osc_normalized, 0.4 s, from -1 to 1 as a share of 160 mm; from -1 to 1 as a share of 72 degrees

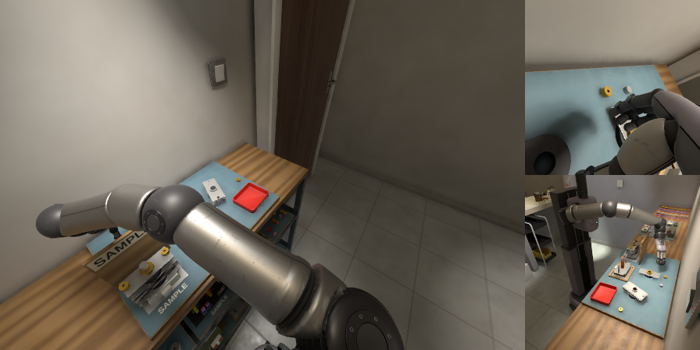R 620 12 78, -1 0 -100, 56 -83 0, 68, tips 13 -1 105, 18 79 105, 3 80 105, -10 80 102. Base. Camera 112 -58 584, 54 -51 -67, -69 -73 0

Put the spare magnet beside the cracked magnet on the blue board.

[0.006, 0.168, -0.088, 0.004, -0.003, 0.051, -0.69, 0.000, 0.000, 0.000, 0.000, 0.000, 0.000, 0.000, 0.000, 0.000, 0.000, 0.000, 0.000, 0.000, 0.000, 0.000]
